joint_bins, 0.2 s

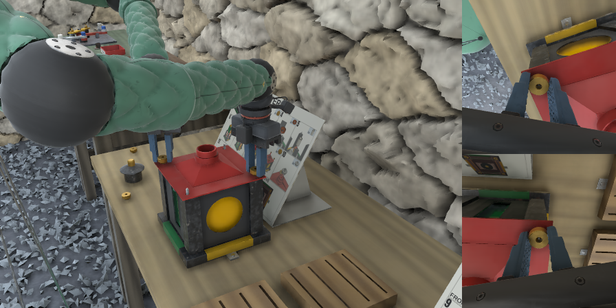R joints 49 65 -68 104 70 -79 23, 690 -450 195, -1 0 -100, 25 -97 0, 23. L joints 76 0 -107 99 -108 76 -20, 526 -278 196, 0 0 -100, 84 -55 0, 25. Torso joints 886. Camera 250 -1221 660, 40 81 -43, 89 -46 -4

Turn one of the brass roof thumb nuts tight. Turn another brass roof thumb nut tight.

122 127 135 128 127 125 205 0 135 125 121 128 134 122 49 0 128
